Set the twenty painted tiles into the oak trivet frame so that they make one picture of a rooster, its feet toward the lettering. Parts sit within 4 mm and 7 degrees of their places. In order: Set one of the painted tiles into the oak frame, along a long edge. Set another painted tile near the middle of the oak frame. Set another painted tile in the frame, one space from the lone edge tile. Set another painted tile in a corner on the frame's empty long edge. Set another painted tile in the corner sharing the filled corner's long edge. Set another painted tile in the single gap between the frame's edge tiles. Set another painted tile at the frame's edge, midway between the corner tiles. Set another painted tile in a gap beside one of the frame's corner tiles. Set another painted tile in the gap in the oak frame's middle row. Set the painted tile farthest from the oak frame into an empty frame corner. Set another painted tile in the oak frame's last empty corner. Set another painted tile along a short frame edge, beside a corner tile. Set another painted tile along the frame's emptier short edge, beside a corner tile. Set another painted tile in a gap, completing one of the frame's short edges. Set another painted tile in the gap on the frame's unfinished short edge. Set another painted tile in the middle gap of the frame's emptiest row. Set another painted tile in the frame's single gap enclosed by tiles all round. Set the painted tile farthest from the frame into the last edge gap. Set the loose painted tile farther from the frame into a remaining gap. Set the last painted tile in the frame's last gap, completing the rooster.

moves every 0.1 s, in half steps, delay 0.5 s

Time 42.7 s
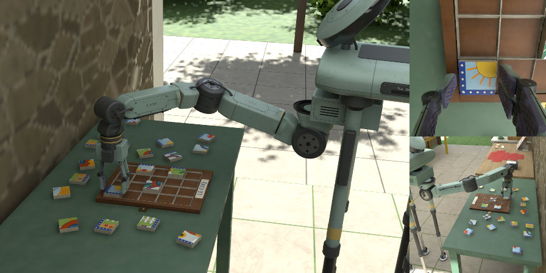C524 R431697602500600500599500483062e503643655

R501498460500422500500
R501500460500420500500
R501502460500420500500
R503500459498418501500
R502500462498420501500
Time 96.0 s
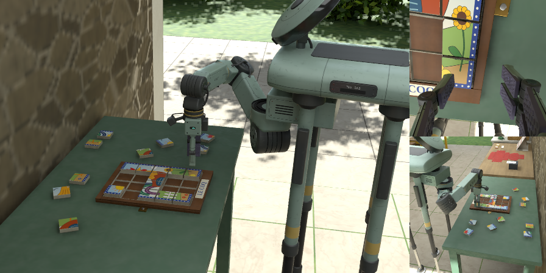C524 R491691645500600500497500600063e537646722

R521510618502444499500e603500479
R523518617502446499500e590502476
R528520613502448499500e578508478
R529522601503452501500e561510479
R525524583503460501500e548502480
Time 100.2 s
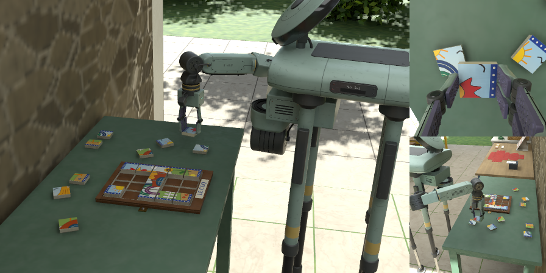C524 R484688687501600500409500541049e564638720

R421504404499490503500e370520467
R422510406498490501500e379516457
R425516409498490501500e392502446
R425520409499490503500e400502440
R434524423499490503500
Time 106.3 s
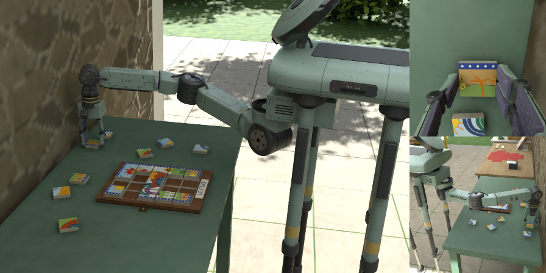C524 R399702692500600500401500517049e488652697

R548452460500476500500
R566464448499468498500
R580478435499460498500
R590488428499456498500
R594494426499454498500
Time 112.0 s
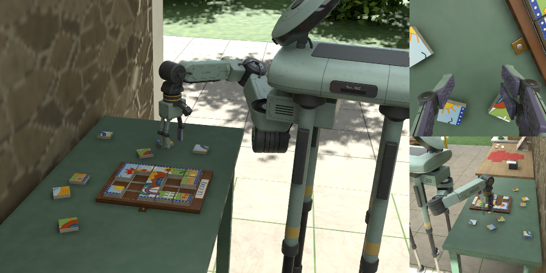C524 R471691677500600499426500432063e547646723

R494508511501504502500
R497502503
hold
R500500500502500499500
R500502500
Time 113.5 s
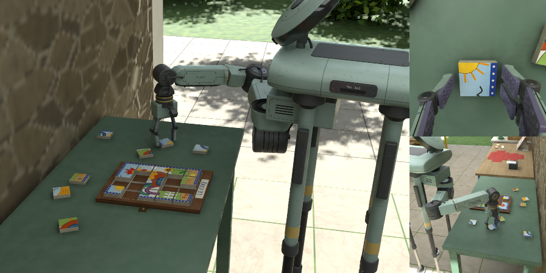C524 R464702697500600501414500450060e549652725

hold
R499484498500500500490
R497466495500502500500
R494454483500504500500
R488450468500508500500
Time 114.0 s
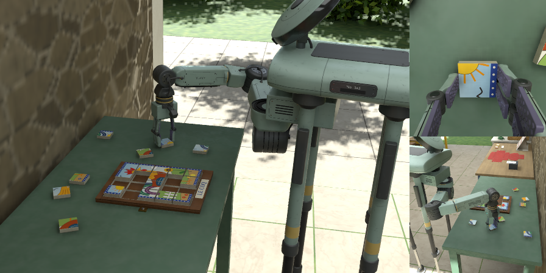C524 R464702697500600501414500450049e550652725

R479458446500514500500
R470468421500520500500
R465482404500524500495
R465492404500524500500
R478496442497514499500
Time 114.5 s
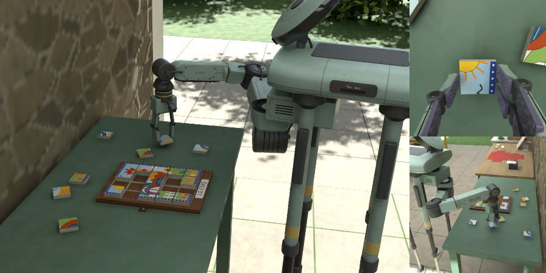C524 R463693693500600501412500453050e547647724

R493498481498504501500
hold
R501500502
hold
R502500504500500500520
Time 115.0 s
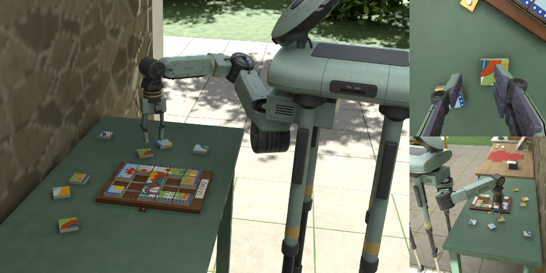C524 R455688672500600501405501470043e531639718

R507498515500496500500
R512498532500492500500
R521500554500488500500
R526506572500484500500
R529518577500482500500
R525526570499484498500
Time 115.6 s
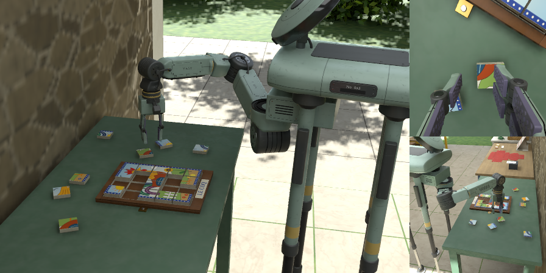C524 R455688673500600501405500469047e532639719

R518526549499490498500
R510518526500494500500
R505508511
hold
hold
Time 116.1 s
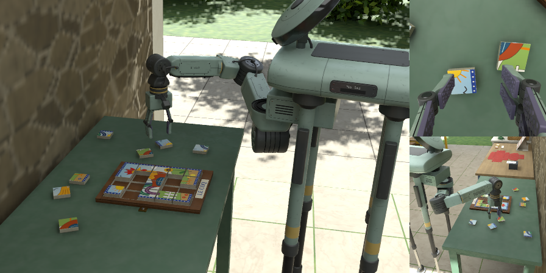C524 R462691689500600500410500457063e545646723

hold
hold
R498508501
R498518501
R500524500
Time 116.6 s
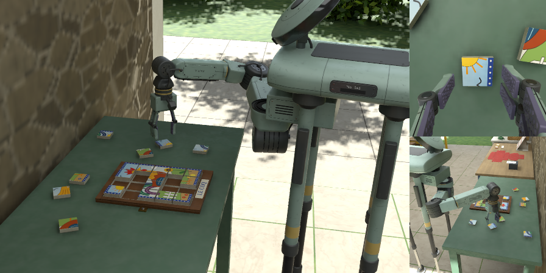C524 R464694694500600500412500453063e548648724

R500526500
R500524500
R500520500
R500514500
R500510500500500500480
R500506500
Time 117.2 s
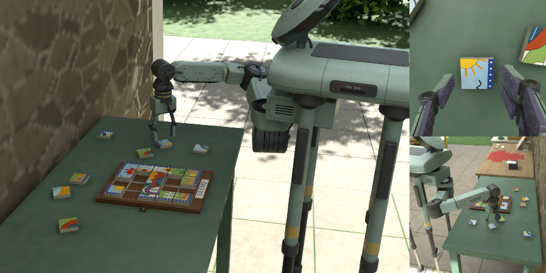C524 R463698694500600500412500453063e548651725

R500504500
hold
hold
R500484500
R498468496500502500500
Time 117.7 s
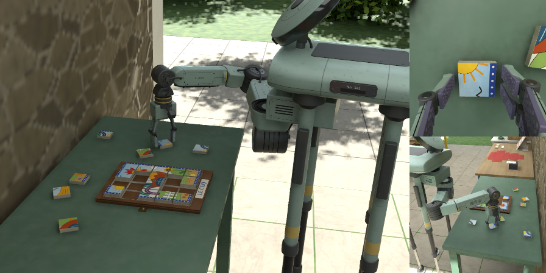C524 R463702695500600500412500453059e548652725

R492454484500504500490
R488450468500508500500
R479456446502514499500
R472468425500518500500
R467482409500522500500
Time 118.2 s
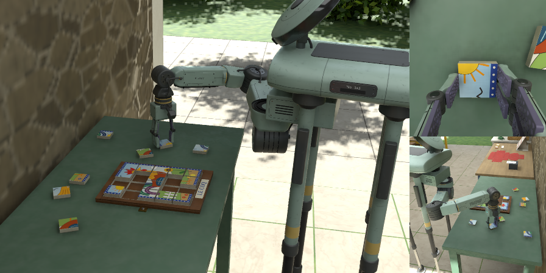C524 R463700695500600500412500453049e548651725

R463490400500524500500
R461496397500524500500
R461498397498524501500
R462498399498526501500e417496463
R462500399498526501500e413504459
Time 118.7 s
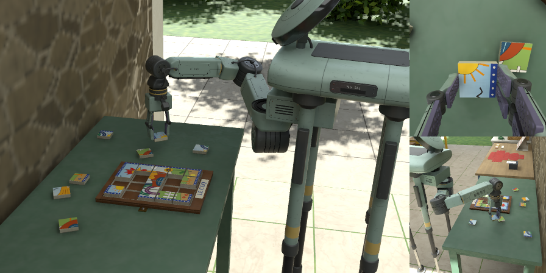C524 R458689681500600500407500464049e535642720

R460504393498526501500
R461508395501526502500e415504444
R461514397501524502500e414520443
R464520402498524501500e424514440
R468520411498522501500e438504441
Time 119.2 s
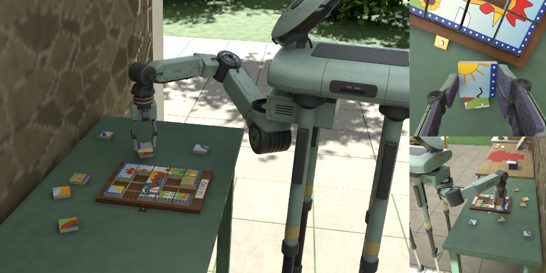C524 R447688653501600500401501488049e512637710

R474518428499516503500
R483514453499512503500
R490510474498508501500
R495506489
R498502496500500500500
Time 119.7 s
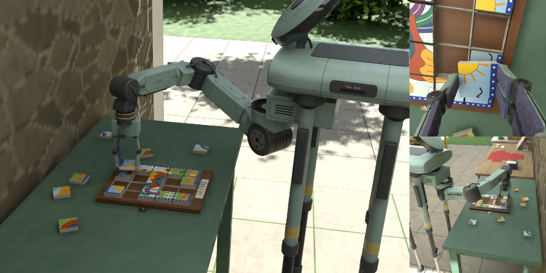C524 R437692624501600500401501511049e490639693

hold
hold
hold
hold
R499498503
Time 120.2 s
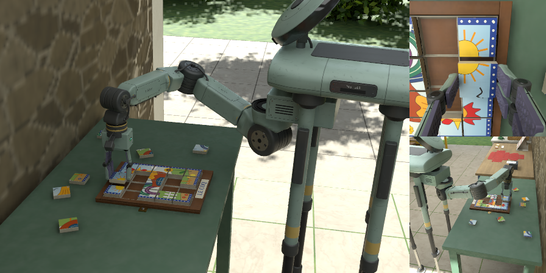C524 R433695615500600500402500519049e486639688

hold
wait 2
R501510497
R501518497
R502520499
R500518500
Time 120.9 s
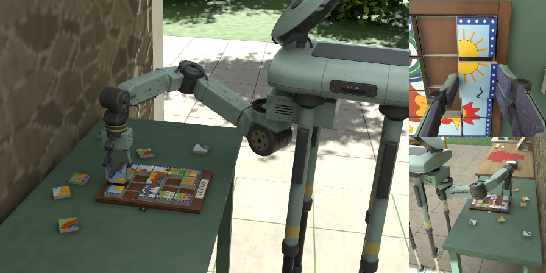C524 R433695615500600500402500519049e486639688

R500512500
R500508500500500500510
R500504500500500500508
hold
hold
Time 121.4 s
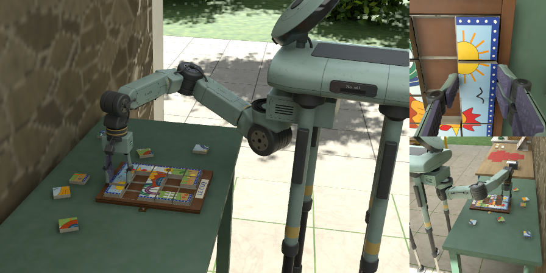C524 R433699615500600500402500519049e485641689

hold
hold
R500490500
R496478502500500500506
R485472505
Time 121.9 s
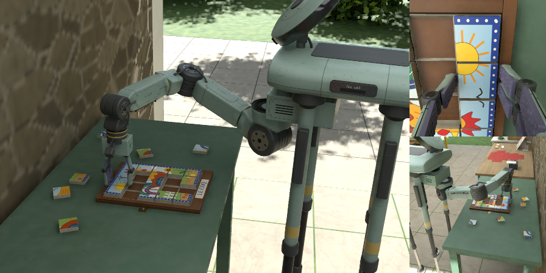C524 R433700615500600500402500519057e485641689

R468472508
R446476516500498500500
R429486522
R411500526
R402510527
R412516525
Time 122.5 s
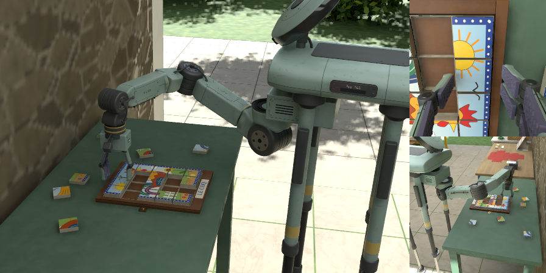C524 R429695616500600500402500519063e485640687

R430518521501498502500
R452516515
R471512509
R486508504
hold
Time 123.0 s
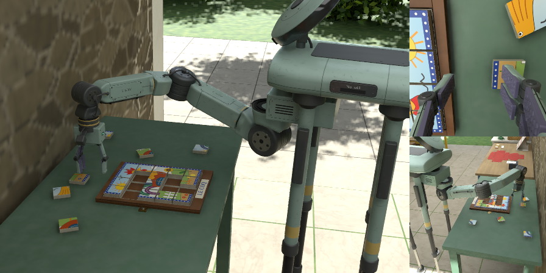C524 R407695623501600500402501518063e477644678

R498500501
hold
R500502500
R500510500
R498518501
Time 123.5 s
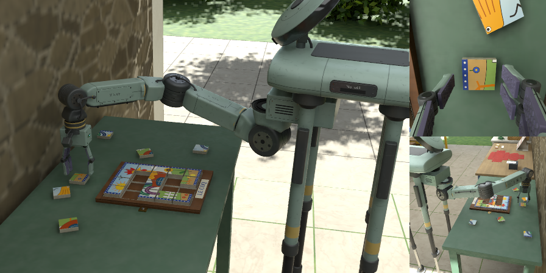C524 R400697625500600500401500517063e475646674

R498522501
R497520499500500500480
R499512498
hold
R500502500
hold
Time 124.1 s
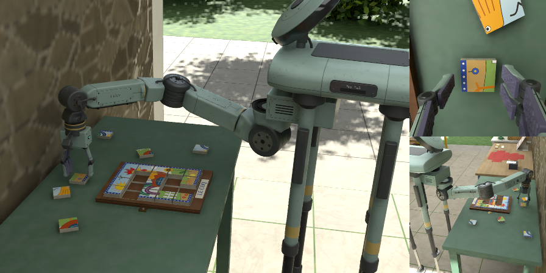C524 R399700625500600500401500517063e474648675

hold
R501484502
R504468500500500500490
R518452496
R536448492
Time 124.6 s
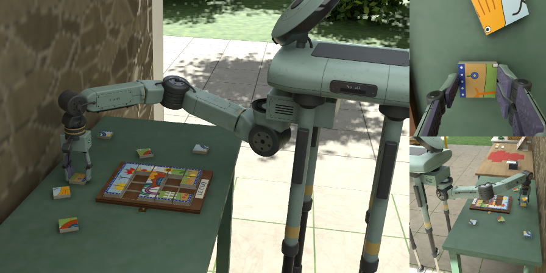C524 R399702625500600500401500517049e474648674

R560456488
R583466480
R600480478500502500500
R612488475
R616494475
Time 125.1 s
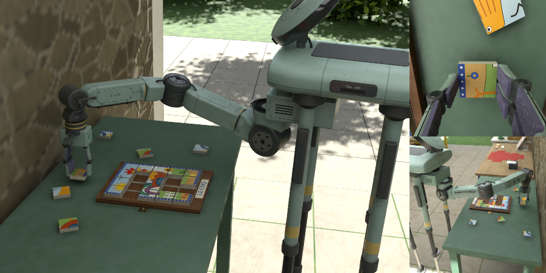C524 R402695625500600500401500517049e476644676

R615498473
R614502474e519514533
R615502473e516520530
R614504474498502496500
R614508474
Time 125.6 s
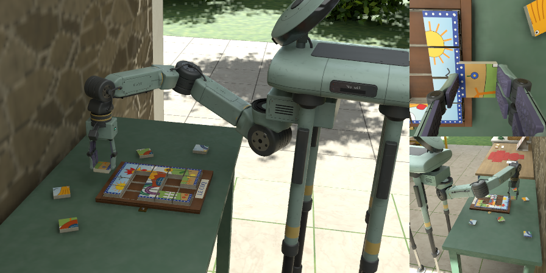C524 R427688619499600501402498518049e487636688

R615514473
R612518475e494520507
R596520478e483532501
R578520482
R555516486
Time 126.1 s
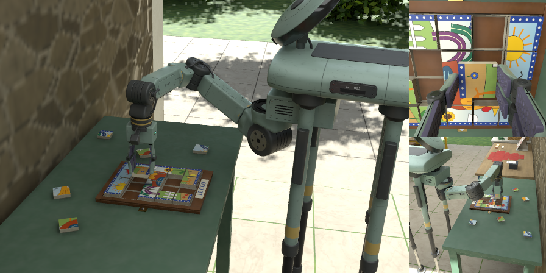C524 R458689612499600500402499519049e493637695

R533510491
R514506496
hold
R500500500500502500500
hold
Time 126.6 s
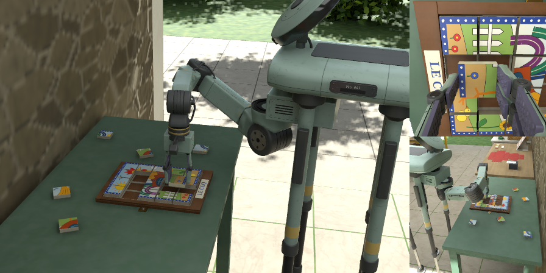C524 R483694606500600500402499519049e492639695

hold
R501508497
R501516497500498500500
R499520498
R500518500
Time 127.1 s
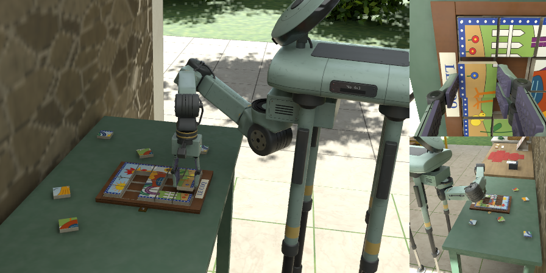C524 R486695605500600500402500519049e492639695

R500514500
R500508500500500500510
R500504500500500500508
hold
hold
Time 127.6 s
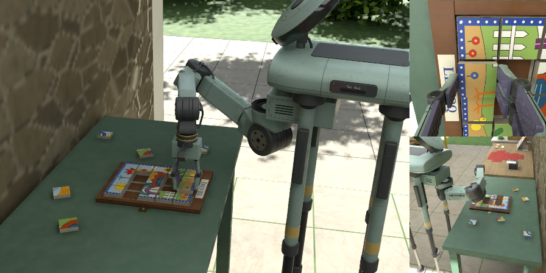C524 R486698605500600500402500519049e491640695

hold
hold
R500488500
R500474504500500500506
R498466521
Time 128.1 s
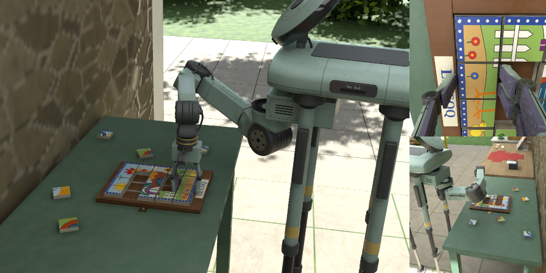C524 R486700605500600500402500519057e491640695

R496466539
R495470566500502500500
R497478589
R500486610500502500500
R502492620e623526580
R508498624502502499500e641510567
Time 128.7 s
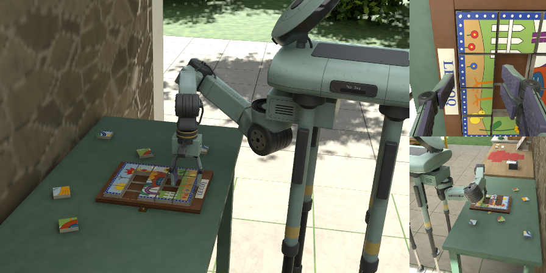C524 R486693609500600500402500519063e495640699

R515500623e651500552
R518506621502502499500e657496536
R521510622502504499500e659496521
R527516617e644508507
R531522616e640504493
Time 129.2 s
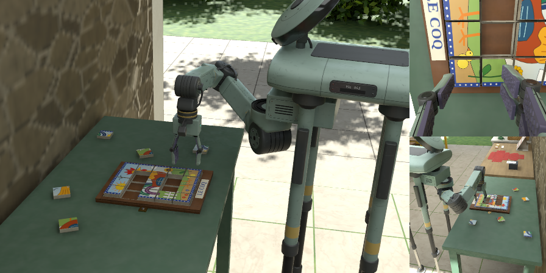C524 R487690638500600499402500521063e525647719

R531524600502502499500e611512489
R526522581e581520489
R519518555e556506488
R511512534e542482485
R505506515e522480490
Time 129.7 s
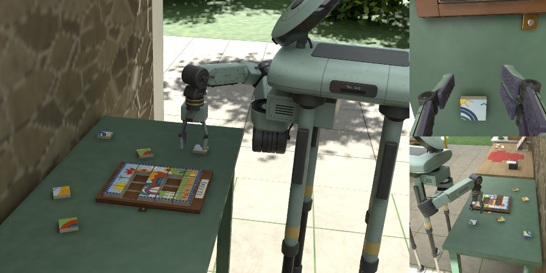C524 R494693671500600499403500522063e566649723

hold
hold
hold
hold
hold
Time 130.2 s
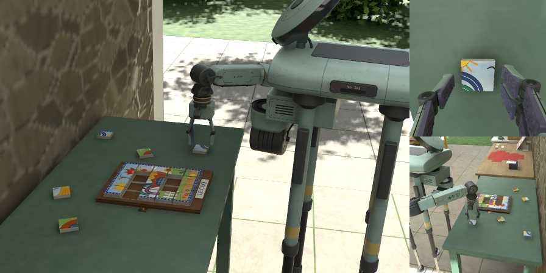C524 R499697685500600500403500523063e581649720

R499500498
hold
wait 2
R500510500
R500520500
R500522500
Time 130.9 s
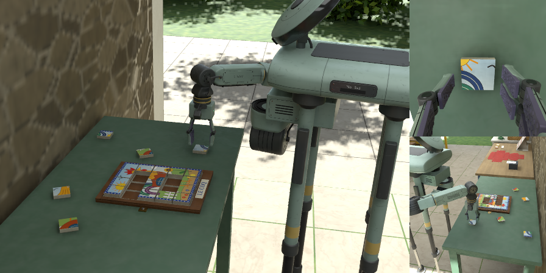C524 R498697684500600500403500523063e581649720

R500520500501500502480
R500512500
R500506500
hold
hold
hold
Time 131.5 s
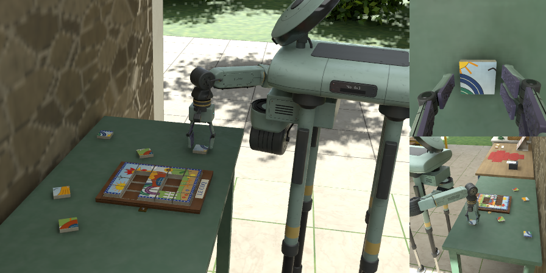C524 R498701684500600500403500523063e581651720

hold
R499484498500502500490
R498466496
R489454485500508500500
R478450471499518498500
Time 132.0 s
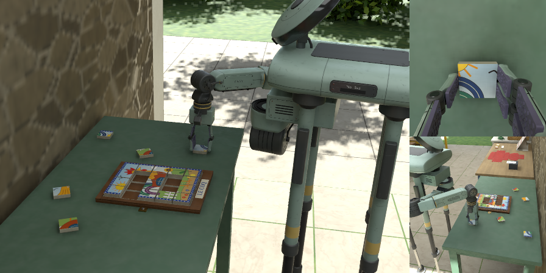C524 R498702684500600500403500523049e581651720

R464458450499530498500
R452468434500540500500
R441480419500550500500e393464503
R434488409498556501500e369494507
R432496404498558501500e361502500
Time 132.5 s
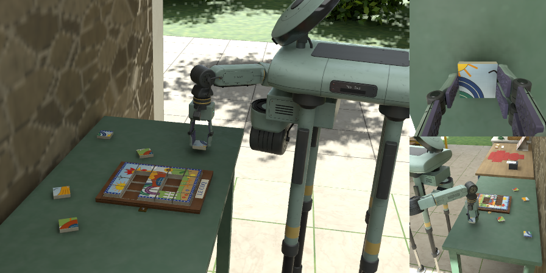C524 R497695682500600500404500528049e577644720

R432498404499560503500e362500486
R432500406501558502500e362506477
R434502409498556501500e368512466
R433504407498558501500e378508455
R434508409501558502500e385510445
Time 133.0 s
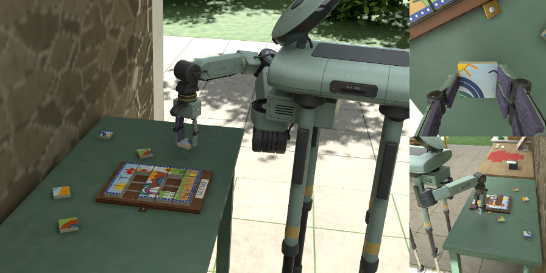C524 R482688662501600500425500566049e546635719

R433514407501556502500e395504438
R434518409499556503500e400518436
R442520421499550503500e420518440
R454522438498540501500
R468516460498528501500
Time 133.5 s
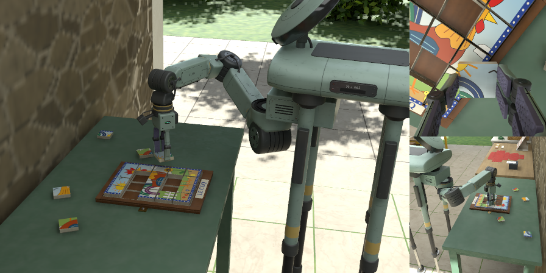C524 R463689636501600500470500595049e510637708

R480510476499516503500
R490506492501508502500
R497502497
hold
hold
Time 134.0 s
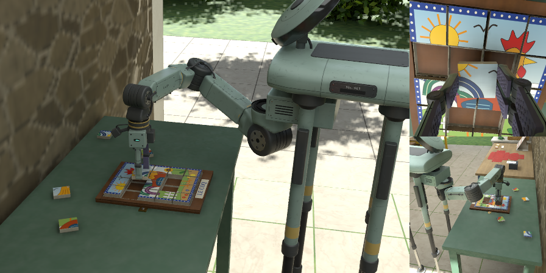C524 R448694615501600500514500599049e491638693

hold
hold
R501508502
R503518501
R502522499
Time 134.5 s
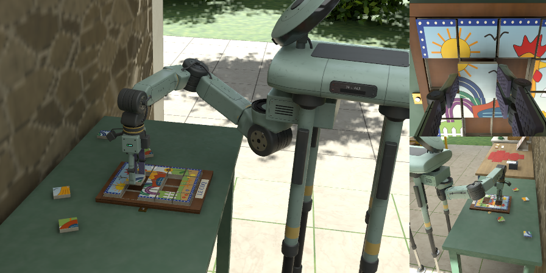C524 R446695613500600500519500598049e489638692

R500520500
R500512500
R500506500498500501510
R500504500500500500508
hold
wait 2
